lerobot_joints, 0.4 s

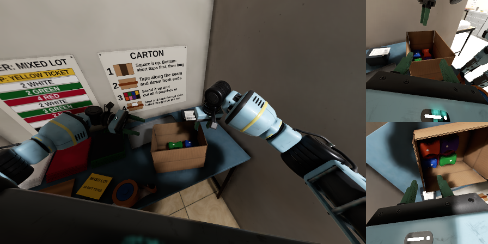R joints 79 12 -64 81 62 -93 38, 532 -16 245, 21 17 -96, -37 92 8, 50. L joints 57 56 -55 73 146 -74 76, 489 284 241, 7 -96 -27, -98 -1 -20, 68. Torso joints 517. Base. Head 9 41. Camera 93 11 650, 74 11 -66, 15 -99 0
{"right_j1.pos": 78.6, "right_j2.pos": 12.1, "right_j3.pos": -64.0, "right_j4.pos": 80.6, "right_j5.pos": 61.6, "right_j6.pos": -93.1, "right_j7.pos": 38.5, "right_grip.pos": 45, "left_j1.pos": 57.3, "left_j2.pos": 56.3, "left_j3.pos": -55.2, "left_j4.pos": 72.8, "left_j5.pos": 145.6, "left_j6.pos": -73.9, "left_j7.pos": 76.2, "left_grip.pos": 62, "t1.pos": 517.4, "forward.pos": 0.0, "left.pos": 0.0, "turn_left.pos": 0.0, "pan.pos": 8.5, "tilt.pos": 41.3}

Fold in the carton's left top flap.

{"right_j1.pos": 78.5, "right_j2.pos": 12.2, "right_j3.pos": -64.0, "right_j4.pos": 81.0, "right_j5.pos": 61.6, "right_j6.pos": -93.1, "right_j7.pos": 38.6, "right_grip.pos": 45, "left_j1.pos": 57.3, "left_j2.pos": 56.4, "left_j3.pos": -55.2, "left_j4.pos": 73.0, "left_j5.pos": 145.6, "left_j6.pos": -73.9, "left_j7.pos": 76.2, "left_grip.pos": 62, "t1.pos": 517.4, "forward.pos": -0.7, "left.pos": -3.4, "turn_left.pos": 0.8, "pan.pos": 8.7, "tilt.pos": 41.4}
